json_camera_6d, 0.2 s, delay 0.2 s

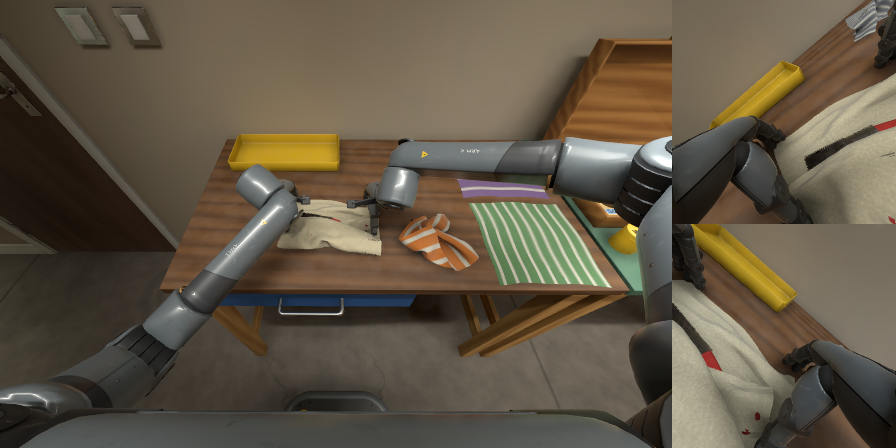R 101 -30 722, 0 61 79, -3 -79 61, 96, tips 17 -13 122, 29 106 123, 6 107 125, -18 107 121. L -132 -38 728, 0 61 79, -2 79 -61, 96, tips 17 13 122, 29 -106 123, 6 -105 125, -18 -107 121. Base. Head 0 52. Camera 1416, 0 -62 -79
{"right": {"position": [0.101, -0.030, 0.722], "rotation": [-1.000, 0.023, -0.014, -0.027, -0.792, 0.610], "gripper": 0.096, "thumb": [0.017, -0.013, 0.122], "index": [0.029, 0.106, 0.123], "middle": [0.006, 0.107, 0.125], "ring": [-0.018, 0.107, 0.121]}, "left": {"position": [-0.132, -0.038, 0.728], "rotation": [1.000, 0.014, -0.014, -0.020, 0.792, -0.610], "gripper": 0.096, "thumb": [0.017, 0.013, 0.122], "index": [0.029, -0.106, 0.123], "middle": [0.006, -0.105, 0.125], "ring": [-0.018, -0.107, 0.121]}, "base": [0.000, 0.000, 0.000], "head": [0.002, 0.907]}

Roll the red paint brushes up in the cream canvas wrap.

{"right": {"position": [0.103, -0.035, 0.726], "rotation": [-1.000, -0.002, 0.005, 0.005, -0.792, 0.610], "gripper": 0.096, "thumb": [0.017, -0.013, 0.122], "index": [0.029, 0.106, 0.124], "middle": [0.006, 0.108, 0.125], "ring": [-0.018, 0.106, 0.121]}, "left": {"position": [-0.132, -0.041, 0.732], "rotation": [1.000, 0.013, -0.014, -0.019, 0.788, -0.616], "gripper": 0.096, "thumb": [0.017, 0.014, 0.122], "index": [0.029, -0.106, 0.123], "middle": [0.006, -0.107, 0.125], "ring": [-0.018, -0.107, 0.121]}, "base": [0.000, 0.000, 0.000], "head": [0.004, 0.906]}
